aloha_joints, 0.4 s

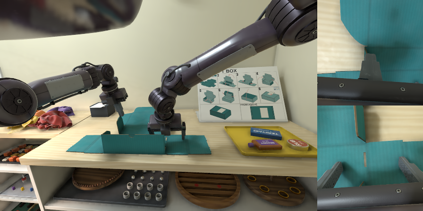R joints 57 35 -100 95 -34 -53 124, 494 -106 20, 52 -2 -85, 2 -100 4, 110. L joints 18 -5 -2 81 -19 -82 21, 593 125 89, 28 -14 -95, -3 -99 14, 0. Torso joints 886. Base. Camera -59 -157 304, 95 14 -26, 13 -99 -5
[0.314, -0.095, -0.029, 1.414, -0.339, -1.431, 0.373, 0.00, 0.995, 0.613, -1.744, 1.657, -0.588, -0.924, 2.163, 1.00, 0.886, 0.000, 0.000, 0.000]

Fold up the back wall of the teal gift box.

[0.305, -0.096, -0.036, 1.422, -0.328, -1.449, 0.387, 0.00, 0.985, 0.588, -1.767, 1.623, -0.579, -0.961, 2.156, 1.00, 0.885, 0.000, 0.000, 0.000]
